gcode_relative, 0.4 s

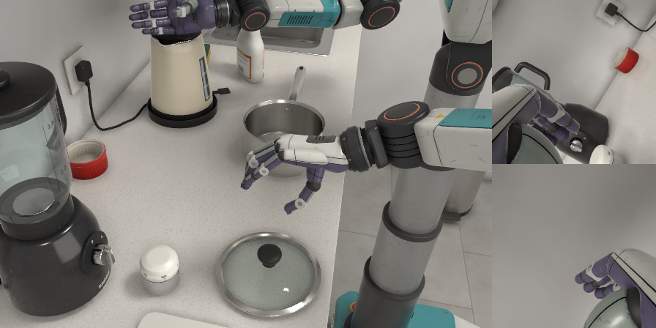R 609 36 1212, 36 92 17, 93 -33 -18, 93, tips 15 -10 122, 21 103 119, 4 105 123, -13 105 119, -28 102 98. L 299 362 1076, 45 28 -85, -89 18 -42, 60, tips 15 -10 122, 21 -85 123, 4 -85 123, -12 -85 120, -28 -86 105. Camera 215 903 1564, 18 -76 -62, -97 -23 1

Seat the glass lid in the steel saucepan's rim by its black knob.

T2 G91 G1 X-16.1 Y4.5 Z-45.6 A13.0 B16.4 C-10.6 S60.1
